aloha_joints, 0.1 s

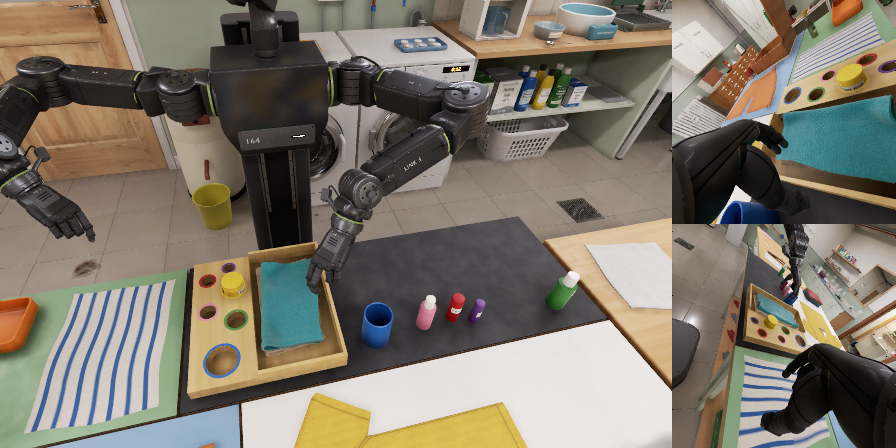R joints 76 111 -77 113 126 -67 -60, 332 -438 172, 0 0 -100, 57 82 0, 33, tips 13 8 104, 13 70 105, 6 37 62, -8 34 55, -18 33 50. L joints 99 39 -109 112 70 -42 34, 497 45 105, 0 1 -100, -66 75 0, 60, tips 13 -3 105, 20 -76 105, 5 -76 105, -8 -34 55, -18 -34 49. Torso joints 670. Base. Camera 974 -54 715, -71 18 -69, 23 97 2
[1.720, 0.686, -1.907, 1.955, 1.225, -0.733, 0.597, 0.75, 0.013, -0.003, 0.105, 0.020, -0.076, 0.105, 0.005, -0.076, 0.105, -0.008, -0.034, 0.055, -0.018, -0.034, 0.049, 1.322, 1.932, -1.337, 1.965, 2.200, -1.166, -1.045, 0.41, 0.013, 0.008, 0.104, 0.013, 0.070, 0.105, 0.006, 0.037, 0.062, -0.008, 0.034, 0.055, -0.018, 0.033, 0.050, 0.670, 0.000, 0.000, 0.000]

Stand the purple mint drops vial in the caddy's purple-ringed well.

[1.742, 0.826, -1.926, 1.941, 1.253, -0.739, 0.568, 0.75, 0.013, -0.003, 0.105, 0.020, -0.076, 0.105, 0.005, -0.076, 0.105, -0.008, -0.034, 0.056, -0.019, -0.034, 0.048, 1.321, 1.932, -1.341, 1.965, 2.198, -1.162, -1.047, 0.41, 0.013, 0.008, 0.104, 0.013, 0.071, 0.105, 0.006, 0.037, 0.063, -0.009, 0.034, 0.055, -0.018, 0.033, 0.050, 0.671, 0.000, 0.000, 0.000]
